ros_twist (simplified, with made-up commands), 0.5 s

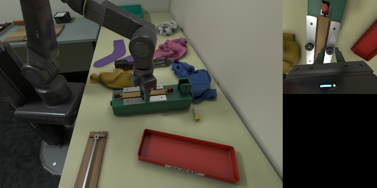R 552 -109 94, 0 0 -100, 47 -88 0, 34. Base. Camera 597 -527 529, -10 70 -71, 99 10 -4

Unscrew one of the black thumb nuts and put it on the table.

twist: {linear: {x: -0.001, y: 0.000, z: 0.000}, angular: {x: 0.00, y: 0.00, z: 0.40}}
gripper: {position: 0.000}
cmd_vel: {linear: {x: 0.000, y: 0.000}, angular: {z: 0.000}}
